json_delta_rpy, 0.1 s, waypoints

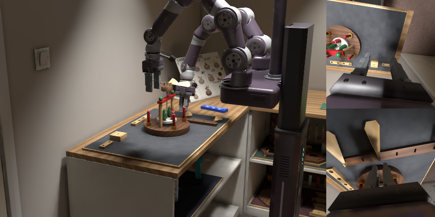R 447 -196 81, 0 25 -97, -100 -1 0, 17. L 417 219 292, 0 0 -100, 6 100 0, 57. Base. Camera -409 1840 728, 42 -87 -28, -90 -43 0

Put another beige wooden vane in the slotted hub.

{"right": {"position": {"x": 0.8, "y": 0.0, "z": -11.4}}, "left": {"position": {"x": -0.2, "y": 0.2, "z": 0.6}, "rotation": {"roll": 0.0, "pitch": -0.4, "yaw": -0.4}}}
